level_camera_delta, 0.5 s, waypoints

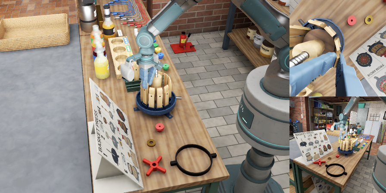R -5 855 1092, -2 100 -2, -75 -3 -67, 6. Camera 1034, -1 65 76, 100 1 0

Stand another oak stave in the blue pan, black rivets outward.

R499511500500500500494
